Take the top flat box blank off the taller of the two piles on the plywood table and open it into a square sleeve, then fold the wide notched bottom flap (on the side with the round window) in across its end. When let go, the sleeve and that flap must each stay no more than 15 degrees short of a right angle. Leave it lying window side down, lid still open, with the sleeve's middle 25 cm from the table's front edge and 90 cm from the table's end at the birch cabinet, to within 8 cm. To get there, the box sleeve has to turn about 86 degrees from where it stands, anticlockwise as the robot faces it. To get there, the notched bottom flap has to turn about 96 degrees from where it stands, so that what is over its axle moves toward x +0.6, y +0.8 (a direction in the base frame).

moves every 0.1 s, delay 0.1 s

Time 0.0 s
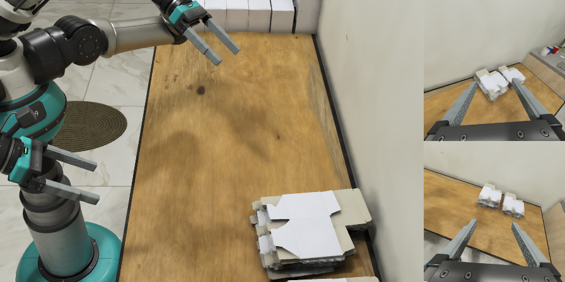C543 R449669401580558513523490403080e362686373 L510652476569550447453475415080e476675548

hold
R500503500 L500503500
R500510500e500509500 L500510500e500510500
R500518500e500518500 L500518500e500518500
R500523500e499522501 L500523500e500523500
R500524500e498523501 L500524500e499525499
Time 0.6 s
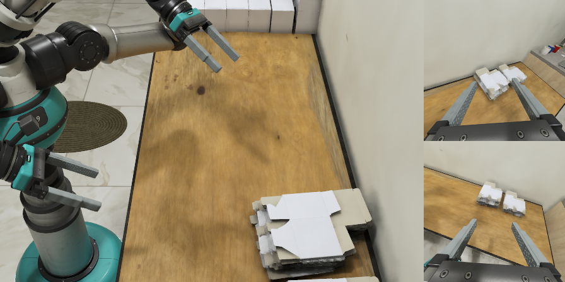C543 R449675401580558513523490403080e362691374 L510657476569550447453475415080e476680548

R500522500e499522500 L500522500e500523500
R500517500e502518499 L500517500e501516501
R500510500e504512498 L500510500e501509502
L500503500
hold
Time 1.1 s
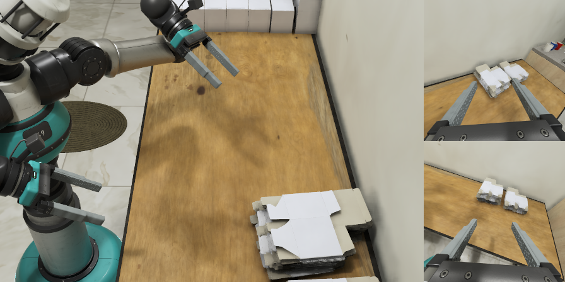C543 R449684401580558513523490403080e362701374 L510667476569550447453475415080e476690548

hold
hold
hold
R501499502502501501495 L503505497501498500492
R503497504505502503490 L508511494502496500482
R506495508509504505500 L514518491502493500500
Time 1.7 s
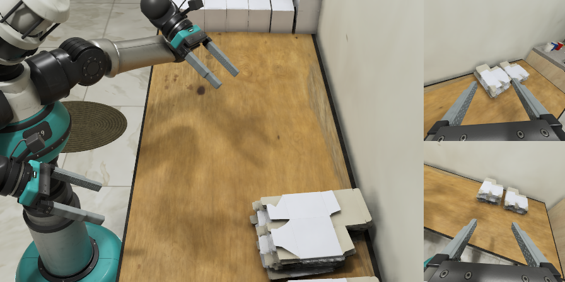C543 R449684401580559513523491403079e363701373 L511667475569550448454475415077e476690548

R509493511511506507495 L518524488502491500485
R511494512512508508500 L520529488503490499500
R513495512513510508494 L521531490503490498488
R514497511513511507500 L521533493502491497500
R516499511512512507495 L522534496501492497486
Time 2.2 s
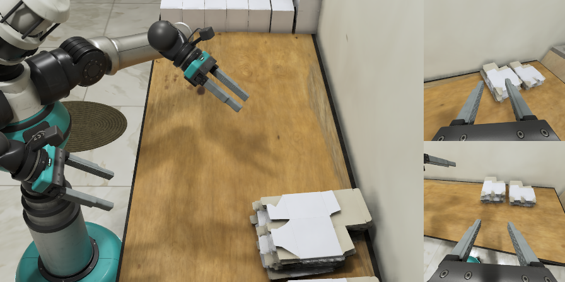C543 R454681407574565517510514401059e375695373 L520681470577552463469481407044e476684550

R518501510511512507500e521489504 L520534500501493496500
R519502509511513506494e515487502 L519534503502493496486
R520505508511514505500 L518535506502493495500
R522507507510514503494 L515535508502494494487
R524509507510514503500 L512536510502495494500
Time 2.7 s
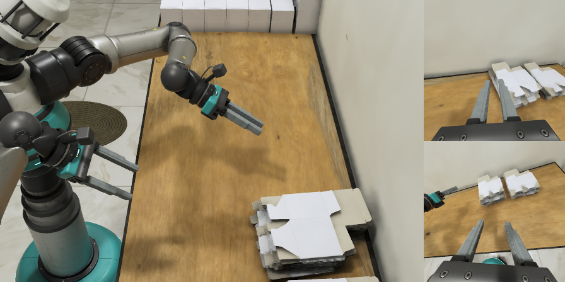C543 R464682412569571514483535408048e386689375 L531701470586546477481486403019e475685550

R526510506510515502494 L508535512503496494490
R527512506510515501500 L503536514504496494500
R528514507510515500493 L498536514504497493500
R530516506511515499500 L492534513504498493500
R531518506511514498495 L486532512504499494500
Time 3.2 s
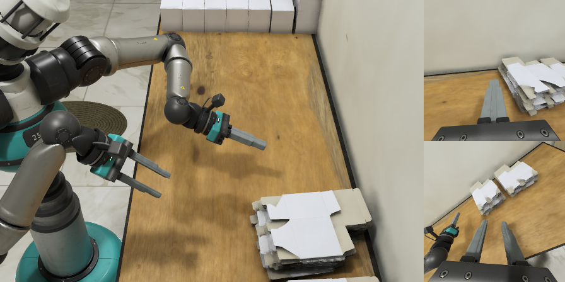C543 R479688416570571508457550425029e396691382 L534721477592537486487494401000e470695552

R532519506511514496500 L480529511504500494500
R533521506511513495500 L474525510503501494500
R535524506512512495500 L469520509502501495500
R535525505513511494500 L467516508501501496500
R535526504513510493500 L466512506499502497500
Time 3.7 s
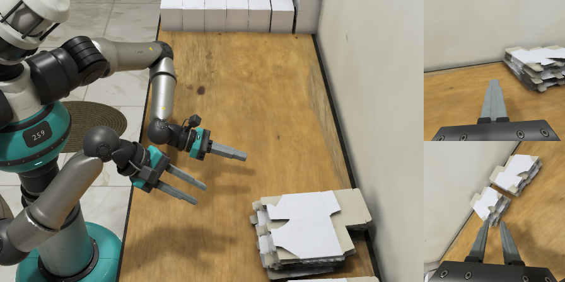C543 R497700419576565504445567451024e403701391 L522736483595527488487501401000e461703556

R535528503514509492500 L467508505499502497500
R534529502514508491500 L474504504499502498500
R532529498514507490500 L484502503499501499500
R527526495514505490500 L493501501
R522523492513504491500 L498500500
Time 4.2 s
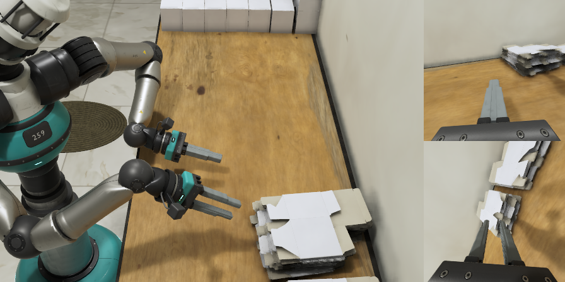C543 R516715421585552506450584479024e405713403 L507740486596523484484500401000e453706560

R515515493509504493500
R509509495506503496500
R504504497503501498500
R502502498501500499500
hold
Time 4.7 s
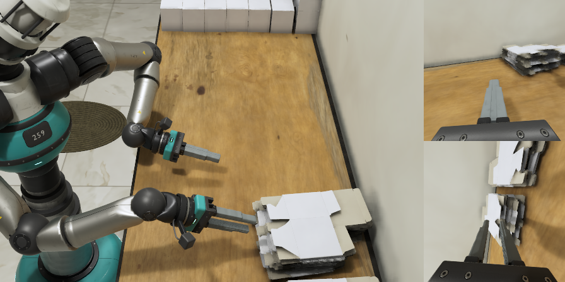C543 R523723418591541509459591496024e404717408 L506740486596523484484500401000e453706560

hold
hold
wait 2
R504504500
R509509501
R514514502
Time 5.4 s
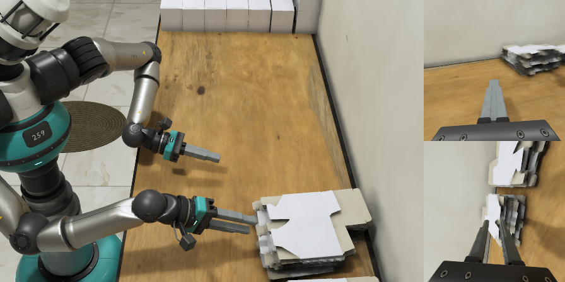C543 R524724418591541509459591496024e404717408 L506740486596523484484500401000e453706560

R517517502
R518515502
R519511502
R519505503
R519501503501500500500
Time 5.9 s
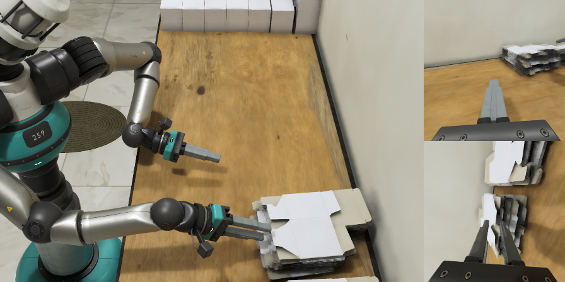C543 R533731419591541509459591495024e411713413 L506740486596523484484500401000e453706560

R519499502
R518500502
R514500504
R510500501e513477509
R505500498
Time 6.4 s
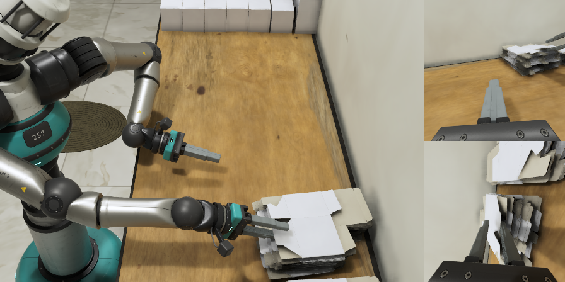C543 R543731421591541510459591496024e421700420 L506740486596523484484500401000e453706560

R502499497
hold
R500500500500500500495
hold
R500500500500500500495
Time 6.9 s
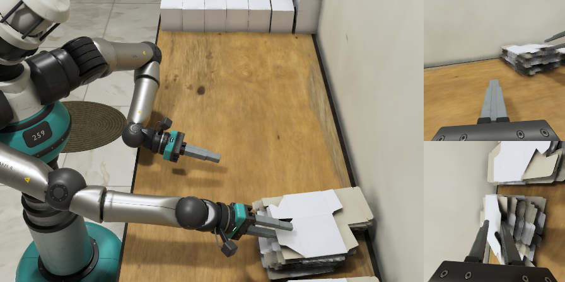C543 R544731420591541510459591496021e423696421 L506740486596523484484500401000e453706560

hold
R500500500500500500495
hold
R500500500500500500497
hold
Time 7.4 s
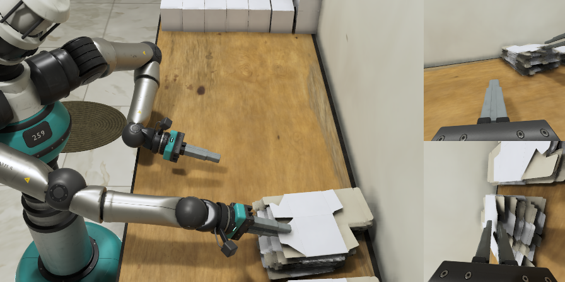C543 R544731420591541510459591496011e423696421 L506740486596523484484500401000e453706560

R500500500500500500497
hold
hold
hold
R500498500 L500499500
R500493500e500493500 L500493500e498493501
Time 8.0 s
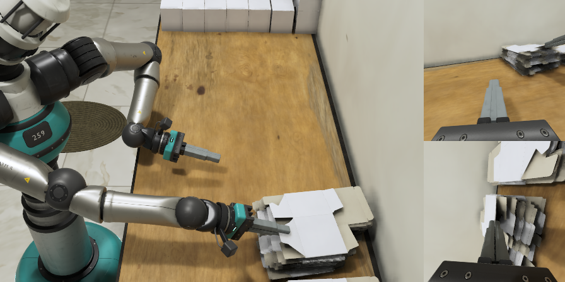C543 R544731420591541510459591496000e423696421 L506740486596523484484500401000e453706560

R500485500e500484500 L500485500e498485501
R500478501e499481498 L499479500e500479501
R500476500e498482496 L500476500e501477501
R500478499e499482497 L500477500e501479501
R500480500e499482499 L500480500e500481500
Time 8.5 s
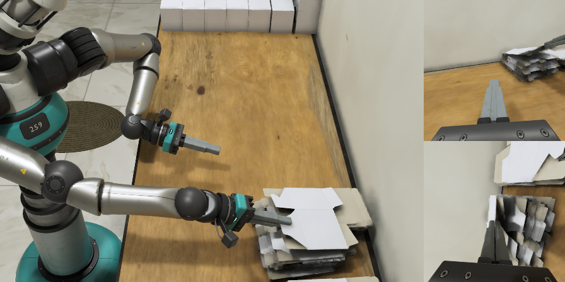C543 R544722421591541510459591496000e423689420 L506731486596523484484500401000e453698560

R500482500e499482500 L500482500e500481500
R500482500e500482500 L500483500e499481500
R500482500e500482500 L500482500e499481500
R500482501e500482500 L500482500e499481500
R500482500e500482500 L500482500e500481500
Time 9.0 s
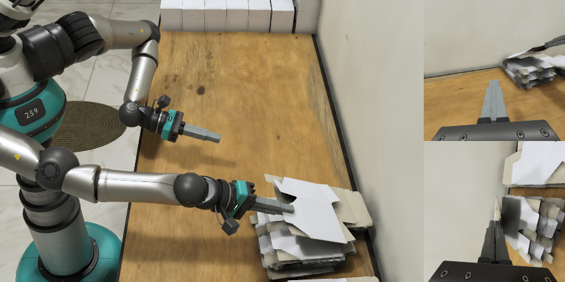C543 R544712420591541510459591496000e423678420 L506720486596523484484500401000e453687560

R500484500e500482501 L500484500e499482500
R500491500e501484504 L500490500e497487499
R500497500e501492503
Re500499500
hold
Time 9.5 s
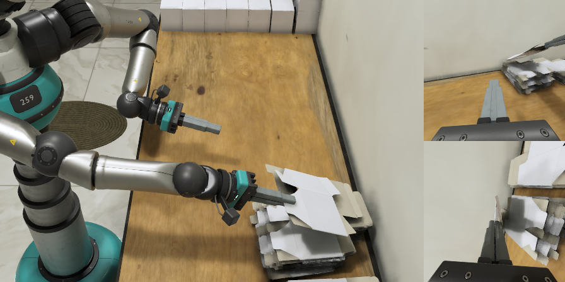C543 R544705421591541510459591496000e423670421 L506714486596523484484500401000e452680560

hold
hold
L500500500
hold
Re500496497
R500500501
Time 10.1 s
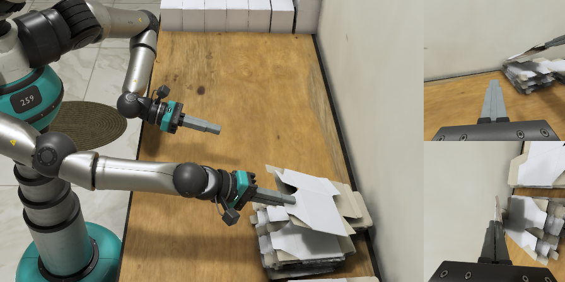C543 R544705420591541510459591496000e423670421 L506714486596523484484500401000e452680560

Re500496496
R498498504500499500500 L497502501
R495496510500497501500e494501484 L493504503
R489496522500493502500e492503480 L485509506500499502500
R484495535499490502500 L477514509500498503500
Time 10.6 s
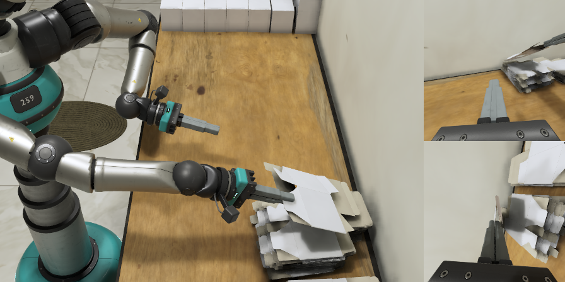C543 R543705422590541511459591495000e422669416 L505715487596523484484500401000e451680560

R479497543498488503500 L472517511500498503500
R477499547498486503500 L469519513500497503500
R476503547499486503500 L469519513501497504500
R475508547499486504500 L469520513501498504500
R474512546499486504500e497504498 L468520514500497504500
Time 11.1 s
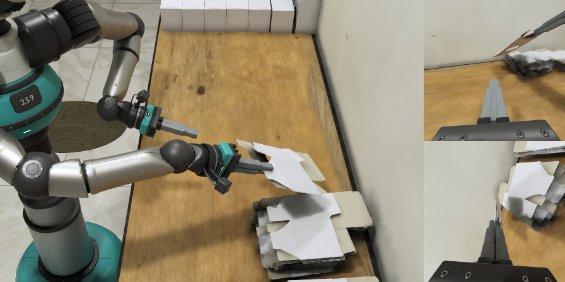C543 R533704445583547530457589483000e417673408 L489724493595529489488500401000e440684562

R474516544499487503500e497505499 L468520513500497504500
R473520541498487503500 L468520513500498504500
R472522541498487503500 L468520513500498504500
R473523538498488504500 L472518512501497503500
R473526535498489505500 L477517510501497503500
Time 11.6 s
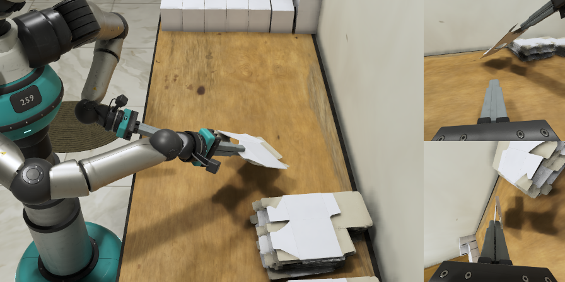C543 R518713469571553547457585469000e415677409 L472735500593536493493499400000e428685564

R475529528497491506500 L486515506
R477534519495494507500 L496513502
R481536511493497508500 L504510500500500501500
R485537506492499509500 L507509499
R489535503492500509500 L509509498
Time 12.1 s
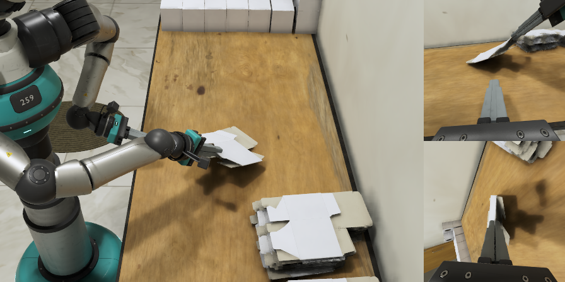C543 R505730482556565552453576456000e415682414 L465742503592539496495500400000e423687563

R492531502492500509500 L508508497
R495523501493500507500 L506507498
R497515501496500505500 L504505499
R499508500498500503500 L502502499
R500504500 L501501499
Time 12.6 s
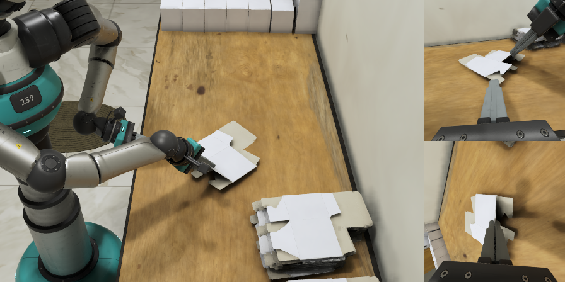C543 R501745484546578543443563447000e418683422 L469746502592539496495500400000e425689562

hold
hold
R500500500
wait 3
R500500500499501500500 L502501500
L504503499500499500500
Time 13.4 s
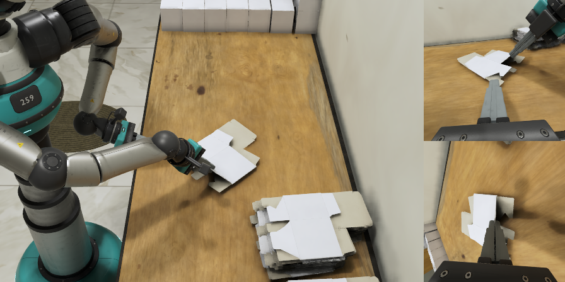C543 R501746484546579542442562447000e418683423 L469747502592539496495500400000e425689562

R500499500499500499500 L508505497
R499499500498499498500 L510507495500499500500
L510509496500498500500
R500499500499500499500e502496498 L509510496
R500500500499501499500 L507510497
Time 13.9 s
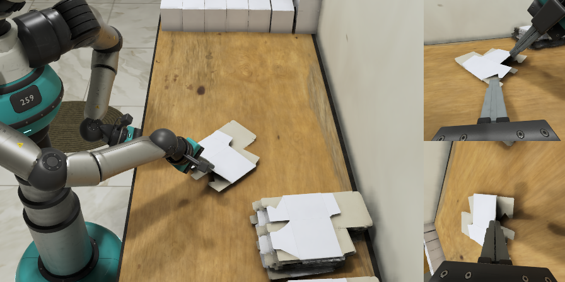C543 R501746484547579540444562445000e418682422 L474751500592539498498500400000e425692559

R500499501499500499500 L506510498
R499497501 L504508500
R498494501 L503506500
R497488503 L501504499
R495482505 L499504500
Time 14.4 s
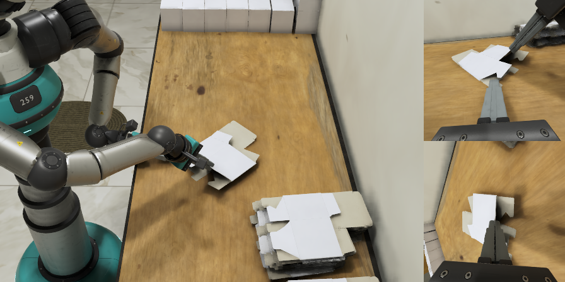C543 R500744484548578539444562444000e418681421 L477754499592538498498500400000e426695557

R492479508
R490478511
R488480513
R486482515
R484486516
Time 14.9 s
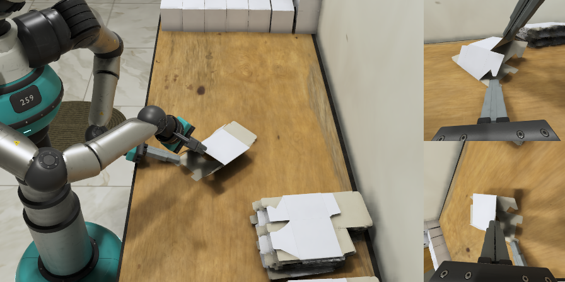C543 R495733490549579538444562445000e419678418 L477754499593538498498500400000e426695557

R483489517
R482493519
R482497520
R482501519e501503506
R483503518
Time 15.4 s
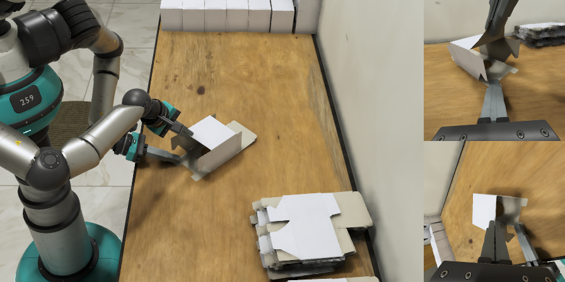C543 R485729500549578538444562445000e419679419 L477754499593538498498500400000e426695557

R487503513
R492503508501499501500
R499501501
R504498496
R510496490 L499504501
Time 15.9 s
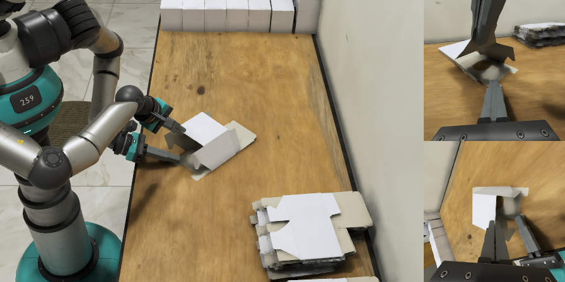C543 R481730504548579539444562444000e419680421 L477754499593538498498500400000e426695557

R513496487 L499503500500500501500
R512497488 L501498498500500499500
R508499491 L503493495501500496500e502504495
R504501495 L510487488500499492500e503509490
L517485483500499490500
